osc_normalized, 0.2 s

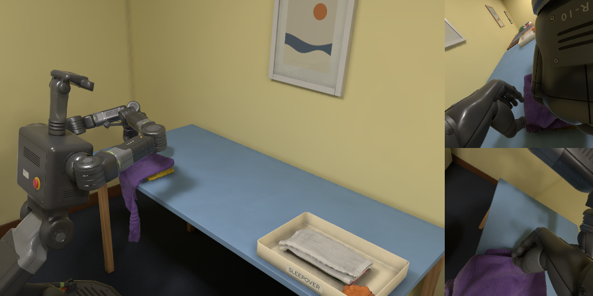R 488 173 858, 0 -28 -96, 42 87 -25, 0, tips 14 39 125, 22 49 125, 2 48 126, -13 47 121, -28 49 109. L 615 153 865, 0 -26 -97, -26 93 -25, 31, tips 11 -23 122, 23 -68 127, 2 -69 127, -13 -67 122, -29 -68 110. Base. Camera -558 -1467 1721, 66 64 -40, 71 -71 3

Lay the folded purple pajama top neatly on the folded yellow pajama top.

[0.000, 0.000, 0.000, 0.000, 0.000, 0.000, 1.00, 0.000, 0.000, 0.000, 0.000, 0.000, 0.000, 0.000, 0.000, 0.000, 0.000, 0.000, 0.000, 0.000, 0.000, 0.000, -0.004, 0.008, -0.016, 0.014, 0.005, 0.000, 0.21, 0.008, -0.008, 0.005, -0.008, -0.017, -0.005, 0.005, -0.007, -0.007, -0.001, -0.023, 0.000, 0.002, -0.022, -0.002, 0.000, 0.000, 0.000]
